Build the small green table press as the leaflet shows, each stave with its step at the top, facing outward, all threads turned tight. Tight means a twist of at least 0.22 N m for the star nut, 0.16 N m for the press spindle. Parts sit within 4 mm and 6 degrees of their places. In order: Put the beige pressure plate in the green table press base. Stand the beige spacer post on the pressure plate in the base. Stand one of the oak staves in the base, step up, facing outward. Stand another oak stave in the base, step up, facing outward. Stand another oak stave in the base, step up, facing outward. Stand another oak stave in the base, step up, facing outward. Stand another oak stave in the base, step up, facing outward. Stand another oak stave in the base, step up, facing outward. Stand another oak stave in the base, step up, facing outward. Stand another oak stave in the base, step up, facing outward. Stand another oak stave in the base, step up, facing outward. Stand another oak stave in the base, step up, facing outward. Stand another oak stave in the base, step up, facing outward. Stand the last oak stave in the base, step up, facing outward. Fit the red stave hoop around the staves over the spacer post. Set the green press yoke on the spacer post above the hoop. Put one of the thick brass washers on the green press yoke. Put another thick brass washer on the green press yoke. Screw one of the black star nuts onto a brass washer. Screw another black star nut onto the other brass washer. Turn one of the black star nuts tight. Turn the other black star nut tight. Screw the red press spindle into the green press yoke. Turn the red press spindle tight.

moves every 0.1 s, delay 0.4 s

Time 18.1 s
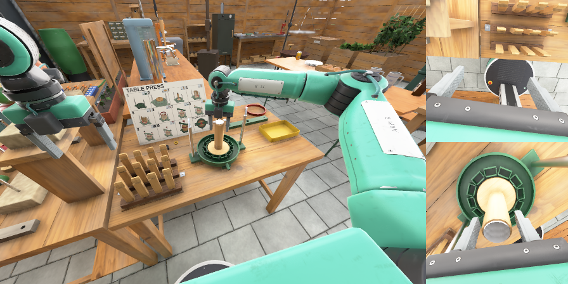C542 R506594378500600500598500482060e591538340 L420564313500600499597500524110e350524254

R536488485
R545500484
R548512484
R545523485e539514480
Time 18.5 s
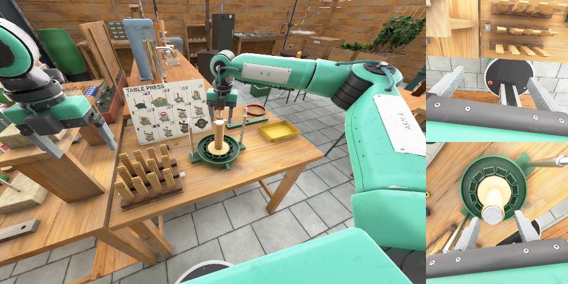C542 R509583377500600500598500482060e592533338 L420564313500600499597500524110e350524254

R541531486e534516481
R538533487e531517481
R538534486
R538534485
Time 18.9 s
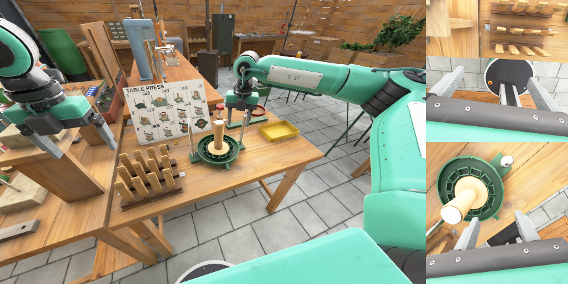C542 R527585370500600501598500482060e609535331 L420564313500600499597500524110e349524254

R539533485
R540531485
R539530486
R537529487
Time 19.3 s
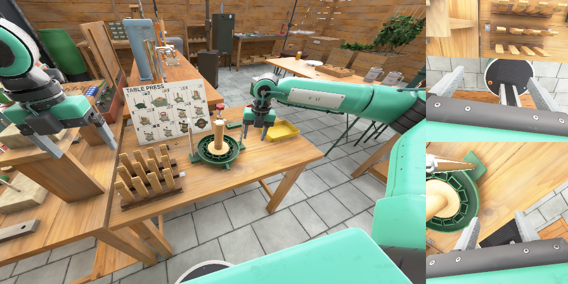C542 R544599364500600501598500482060e624542321 L420564313500600499597500524110e350524254

R531524490
R522517493
R512510496
hold
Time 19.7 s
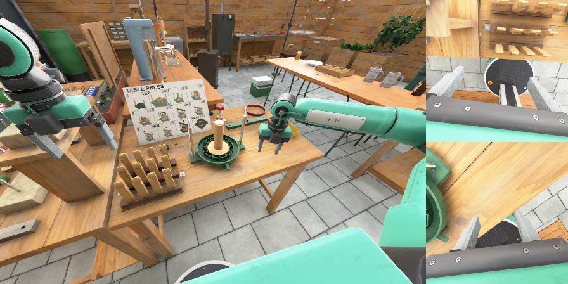C542 R560613359500600500598500482060e637551309 L420564313500600499597500524110e349524254

R500500499500500500500
hold
hold
hold
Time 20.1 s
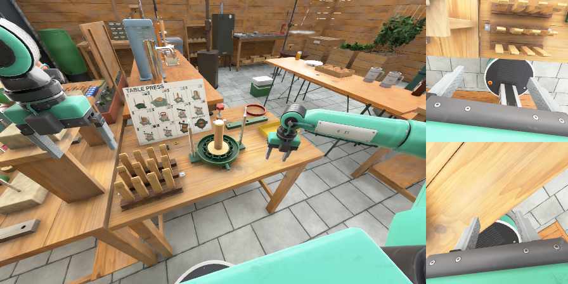C542 R569620356500600500598500482060e643555301 L420564313500600499597500524110e349524255

hold
R499498500
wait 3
R499497499e499496502 L500498499
R499493499e499492502 L500494499
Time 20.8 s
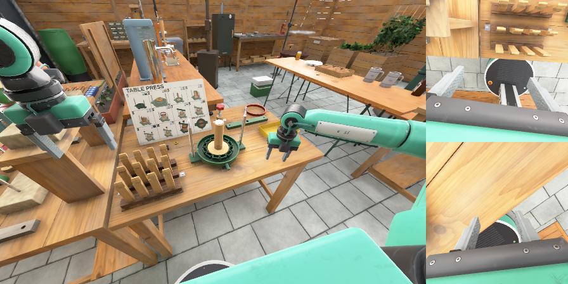C542 R569620357500600500598500482060e643555301 L420564313500600499597500524110e349524255

R500487499e499486502 L500487498e500489501
R500481498e499481502 L500481498e501484501
R500475499e499478501 L500475499e501479501
R500472499e499478502 L500473499e501477501
R500475499e499479502 L500475499e501479501
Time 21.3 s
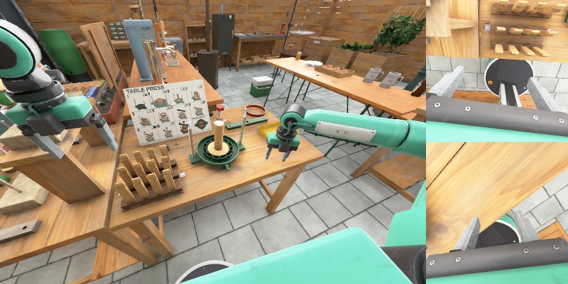C542 R568621357500600500598500482060e642555301 L420564313500600499597500524110e349524255

R500480499e499481502 L499480499e500481501
R500479499e499480502 L499479499e500480501
R500477499e499478502 L500478499e500479501
R499479498e499479502 L500479498e500480501
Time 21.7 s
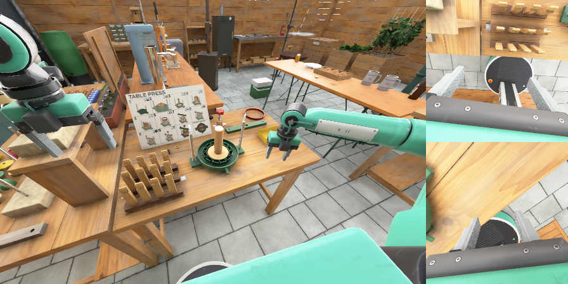C542 R568618357500600500598500482060e643554301 L420562313500600499597500524110e350523255

R500479499e499479502 L500479498e500480501
R500479499e499479502 L500479499e500479501
R500478499e499478502 L500478499e501479502
R500479499e499479502 L500479499e500480501
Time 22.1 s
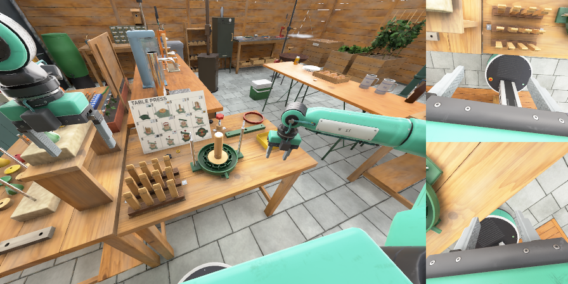C542 R569618357500600500598500482060e643554301 L420562313500600499597500524110e350523254

R499479499e499480502 L500479499e500480501
R499479499e499480502 L499480499e500480501
R500482499e498479502 L499482499e500481501
R500488499e498483502 L500488498e499485501
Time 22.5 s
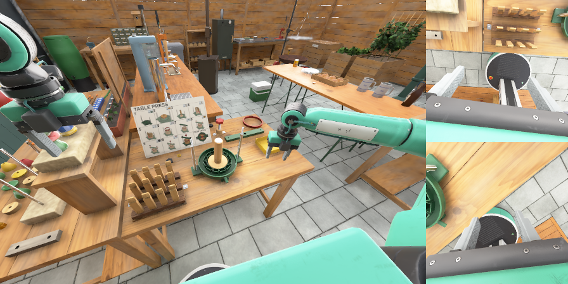C542 R569619356500600500598500482060e643554301 L420562313500600499597500524110e350523254

R500494499
hold
hold
hold
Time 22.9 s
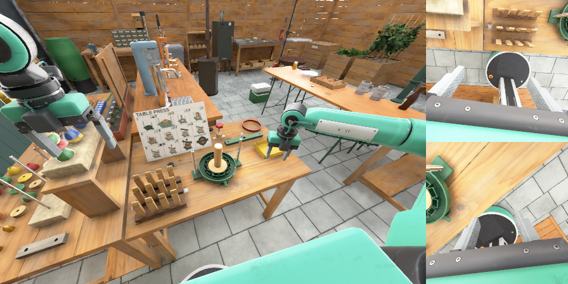C542 R568619356500600500598500482060e643553301 L420563313500600499597500524110e350523254

hold
hold
B501496504
B502488510
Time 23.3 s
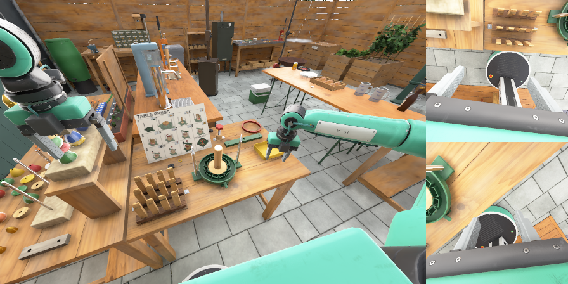C542 R569620357500600500598500482060e643554301 L420564313500600499597500524110e349524254

B503478517
B505469523
L504498500 B507462530
B508455536
B510448542
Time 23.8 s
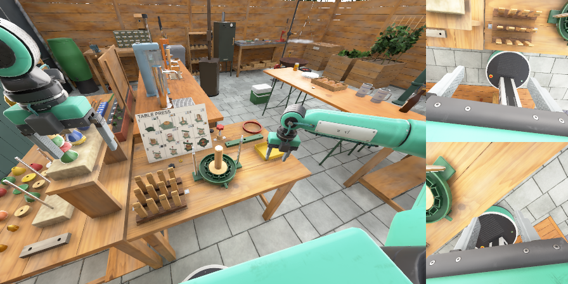C542 R569620357500600500598500482060e644554301 L421564313500600499597500524110e351524255

B511442546
B512438550
B513435552
B514432554
